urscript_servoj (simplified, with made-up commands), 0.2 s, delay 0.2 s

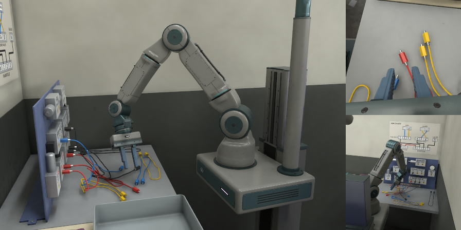R joints 39 32 14 115 22 53 -140, 447 -99 91, -7 50 -87, 99 14 0, 28. Torso joints 520. Base. Camera 648 1034 555, -30 -92 -23, -95 31 -1
servoj([0.6769, 0.5581, 0.2423, 2.0154, 0.3833, 0.9218, -2.4490])
rq_move(189)
set_torso([0.520])
set_base([0.000, 0.000, 0.0000])

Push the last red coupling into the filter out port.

servoj([0.6487, 0.6393, 0.2704, 2.0820, 0.4123, 0.7606, -2.4694])
rq_move(177)
set_base([0.000, 0.000, 0.0003])
